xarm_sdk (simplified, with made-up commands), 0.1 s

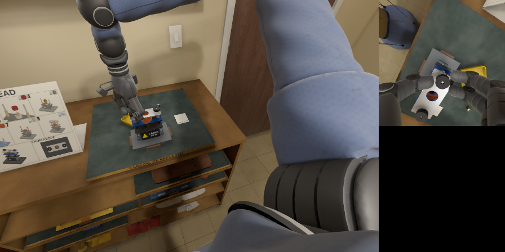R 651 -152 166, 0 0 -100, 98 17 0, 27, tips 0 -26 158, 15 24 160, -15 24 160. Base. Camera 123 -52 588, 58 -41 -70, -57 -82 0
arm.set_servo_cartesian([650.6, -151.7, 165.9, -180.0, -0.2, 100.1])
arm.set_gripper_position(153)
arm.move_thumb(0.0, -25.8, 158.4)
arm.move_index(15.2, 24.5, 159.8)
arm.move_middle(-15.2, 23.8, 159.8)
base.move(0.0, 0.0, 0.0)

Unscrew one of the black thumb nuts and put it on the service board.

arm.set_servo_cartesian([650.8, -152.1, 166.1, -180.0, -0.2, 100.4])
arm.set_gripper_position(126)
arm.move_thumb(0.0, -22.3, 158.4)
arm.move_index(15.2, 21.0, 159.8)
arm.move_middle(-15.2, 20.3, 159.8)
